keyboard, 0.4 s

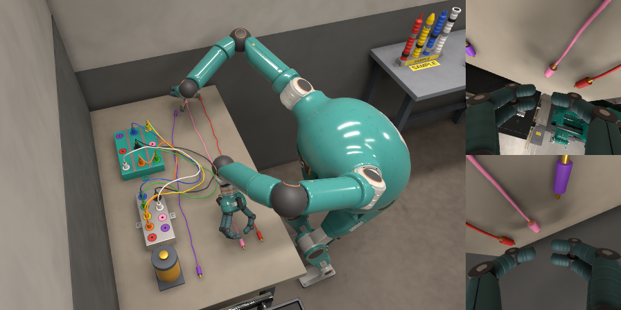R -210 1108 1294, -19 70 69, -97 -25 -2, 20, tips 0 -19 129, 12 18 130, -12 18 130. L 34 1109 602, 25 71 -65, 79 24 57, 21, tips 0 19 130, 12 -19 130, -12 -18 130. Base. Camera 1162, 0 76 65, 100 0 0

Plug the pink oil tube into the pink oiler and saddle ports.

R> d2 f11 w5 i1 q1 l1 L> d3 f9 s1 k1 e1 l1 x1
